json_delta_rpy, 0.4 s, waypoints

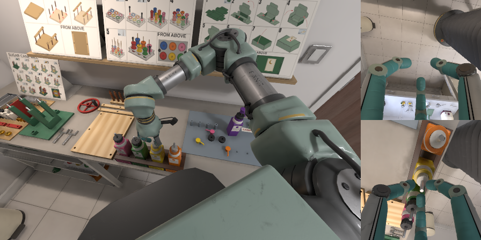R 410 -60 211, 5 -4 -100, -66 75 -6, 23, tips 0 -20 146, 16 9 146, -16 9 146. L 269 426 584, 0 0 -100, 5 -100 0, 40, tips 0 28 146, 24 -14 146, -24 -14 146. Head -25 50. Camera 95 -31 695, 58 -28 -77, -43 -90 0

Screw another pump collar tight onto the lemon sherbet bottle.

{"right": {"position": {"x": 5.9, "y": -58.2, "z": 9.4}, "rotation": {"roll": 0.0, "pitch": 0.6, "yaw": 12.3}, "grip": 0.37, "thumb": {"thumb_x": 0.0, "thumb_y": -14.3, "thumb_z": 0.0}, "index": {"index_x": 12.2, "index_y": 7.5, "index_z": 0.1}, "middle": {"middle_x": -12.3, "middle_y": 7.5, "middle_z": 0.1}}, "left": {"position": {"x": -0.1, "y": 0.0, "z": 0.0}, "thumb": {"thumb_x": 0.0, "thumb_y": 0.2, "thumb_z": 0.0}, "index": {"index_x": 0.4, "index_y": -0.1, "index_z": 0.1}, "middle": {"middle_x": -0.3, "middle_y": -0.3, "middle_z": 0.1}}}
